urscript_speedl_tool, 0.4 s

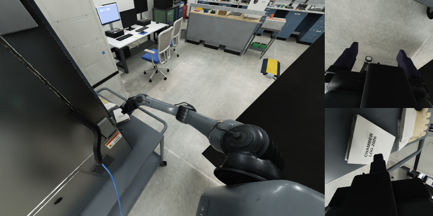R -315 705 515, -58 77 28, -69 -64 35, 0. L -156 878 -272, 0 100 0, 47 0 88, 94. Base. Head -62 52. Camera 1726, 0 79 62, 100 0 0

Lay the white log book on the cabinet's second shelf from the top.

speedl(in_tool([0.001, 0.021, 0.066, 0.00, 0.00, 0.00]), a=5) # right
rq_move(255) # right
speedl(in_tool([0.000, 0.000, 0.000, 0.00, 0.00, 0.00]), a=5) # left
rq_move(0) # left
set_base([0.000, 0.000, 0.000])
set_head([0.00, 0.00])
